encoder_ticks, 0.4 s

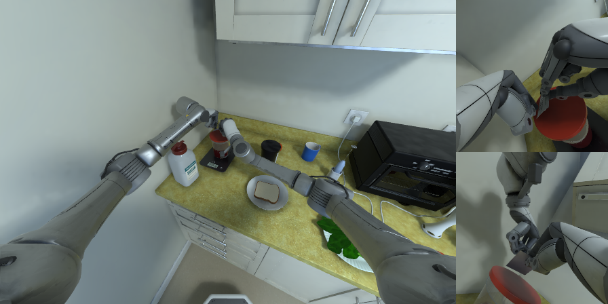R joints 51 23 -57 67 -66 -27 121, 830 41 220, 79 35 -50, 46 20 87, 0, tips 17 44 134, 18 54 135, 7 48 68, -11 46 60. L joints 62 24 -38 66 49 -54 7, 869 75 195, 19 -13 -97, -81 54 -23, 0, tips 22 -47 87, 19 -50 134, 6 -47 81, -11 -43 72. Torso joints 860. Base. Head 0 41. Camera 143 0 656, 75 0 -66, 0 -100 0
2634,2311,1397,2810,1302,1739,3424,0,17,44,134,18,54,135,7,48,68,-11,46,60,2748,2317,1620,2803,2606,1433,2125,0,22,-47,87,19,-50,134,6,-47,81,-11,-43,72,860,0,0,2048,2049,2518

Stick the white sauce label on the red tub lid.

2632,2307,1399,2792,1271,1745,3454,0,17,67,124,24,25,120,7,48,68,-11,45,61,2738,2320,1622,2816,2601,1451,2117,0,23,-48,86,18,-51,135,6,-47,81,-11,-43,71,860,0,0,2048,2049,2518
